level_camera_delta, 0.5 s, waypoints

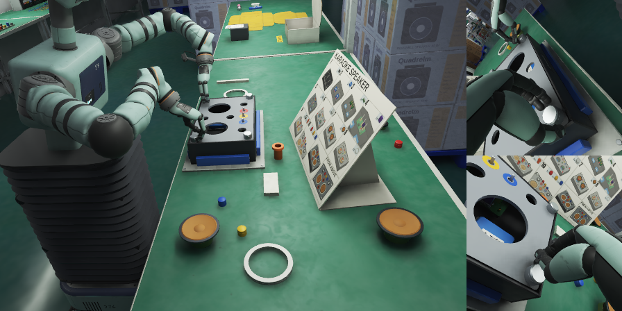R -161 516 917, 1 100 1, 96 -1 -27, 0, tips 25 52 93, 17 48 104, 4 48 105. L -150 515 1195, 0 100 0, -4 0 100, 33, tips 13 -16 104, 17 -62 105, 3 -62 105. Base. Camera 612, -5 54 84, 100 9 0

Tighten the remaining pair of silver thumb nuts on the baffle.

R493486499500492501532t489462512i499515501m500513501 L497499499501501499488t499494500i500508500m501506500 B500500500
